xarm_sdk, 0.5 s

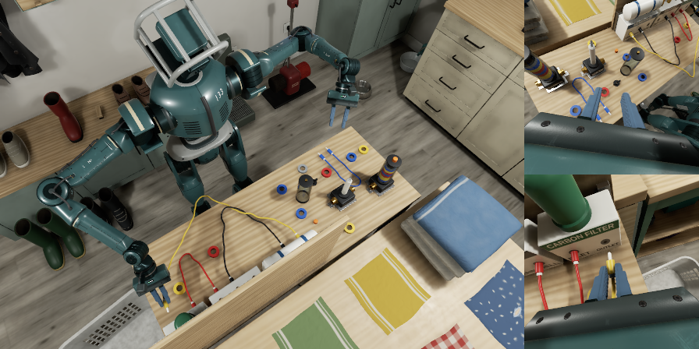R 512 -442 79, 64 -8 -76, -11 -99 0, 14. L 366 414 265, 44 -47 -77, -72 -69 1, 35. Base. Camera 862 -261 1264, -42 27 -87, 57 82 -1
right.set_servo_cartesian([512.1, -441.8, 78.8, 179.8, -40.4, -6.5])
right.set_gripper_position(105)
left.set_servo_cartesian([366.0, 414.5, 265.0, 179.6, -39.9, -45.8])
left.set_gripper_position(270)
base.move(0.0, 0.0, 0.0)

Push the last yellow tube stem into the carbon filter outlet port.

right.set_servo_cartesian([535.9, -443.9, 54.3, 179.9, -40.3, -1.2])
right.set_gripper_position(3)
left.set_servo_cartesian([365.7, 414.7, 264.6, 179.6, -40.0, -45.8])
base.move(-0.1, 0.0, 0.0)
